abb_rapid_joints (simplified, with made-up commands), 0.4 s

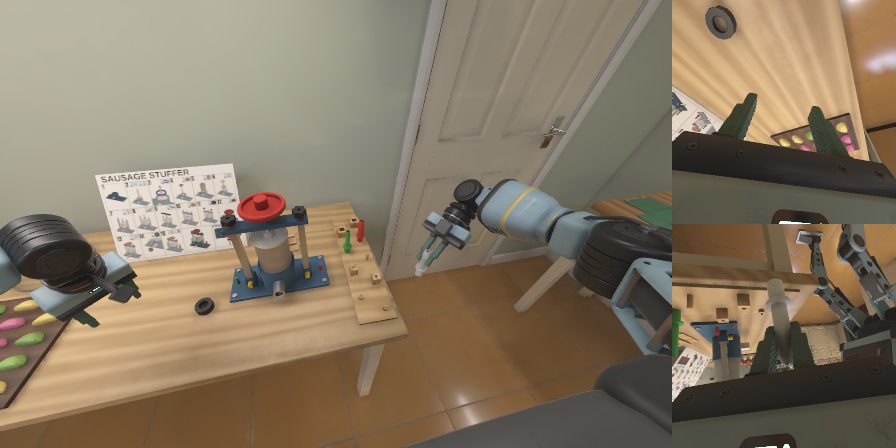R joints 99 46 -92 51 132 -93 65, 531 -345 892, -30 64 -71, -90 -43 0, 17. L joints 113 61 -98 105 73 -85 -86, 511 379 939, 16 22 -96, -74 67 3, 64. Torso joints 443. Base. Head -12 40. Camera 175 -19 1365, 75 -16 -64, -21 -98 0
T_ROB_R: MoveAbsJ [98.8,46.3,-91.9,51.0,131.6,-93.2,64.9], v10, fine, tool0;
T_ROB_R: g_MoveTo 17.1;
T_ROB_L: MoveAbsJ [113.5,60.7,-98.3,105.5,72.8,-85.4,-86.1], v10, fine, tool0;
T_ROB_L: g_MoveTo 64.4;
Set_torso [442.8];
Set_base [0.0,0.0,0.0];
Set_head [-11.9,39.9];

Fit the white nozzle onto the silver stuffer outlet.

T_ROB_R: MoveAbsJ [98.8,45.7,-91.9,50.3,131.6,-93.4,64.9], v150, fine, tool0;
T_ROB_R: g_MoveTo 0.0;
T_ROB_L: MoveAbsJ [113.3,60.6,-98.3,104.8,72.9,-85.1,-86.6], v150, fine, tool0;
Set_base [-39.7,-33.8,-0.1];
Set_head [-12.0,39.9];
